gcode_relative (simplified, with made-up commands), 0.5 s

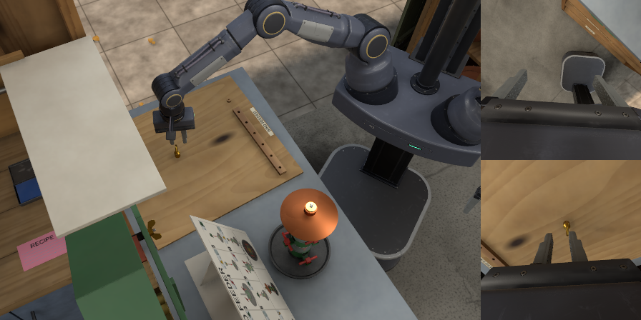R 529 -546 120, 0 1 -100, 63 -77 -1, 26. L 424 281 302, 0 0 -100, 0 -100 0, 110. Base. Camera 1114 30 1306, -45 -27 -85, -53 85 0

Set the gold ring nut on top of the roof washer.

T1 G91 G1 X-1.7 Y-16.6 Z-24.9 A-0.1 B0.0 C-0.2 S26.0
